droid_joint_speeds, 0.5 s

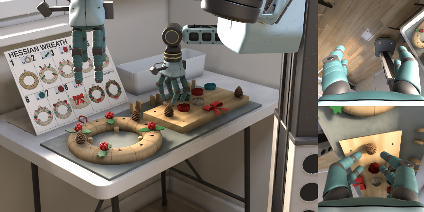R joints -42 17 25 125 29 -89 45, 216 -392 101, 0 0 -100, 57 -82 0, 40, tips 19 -28 131, 19 28 131, -19 28 131, -19 -27 131. L joints 120 69 -106 110 104 -98 131, 428 306 443, 0 0 -100, 0 -100 0, 112, tips 19 66 131, 19 -66 131, -19 -66 131, -19 66 131. Torso joints 810. Base. Camera 342 1297 754, -4 -93 -37, -100 5 -1

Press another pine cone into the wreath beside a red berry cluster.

[0.02, -0.02, -0.06, -0.15, -0.05, 0.14, -0.03, 0.64, 0.000, 0.000, 0.000, 0.000, 0.000, 0.000, 0.000, 0.000, 0.000, 0.000, 0.000, 0.000, 0.00, 0.00, 0.00, 0.00, 0.00, 0.00, 0.00, 0.00, 0.000, 0.000, 0.000, 0.000, 0.000, 0.000, 0.000, 0.000, 0.000, 0.000, 0.000, 0.000, 0.000, 0.000, 0.000, 0.000]
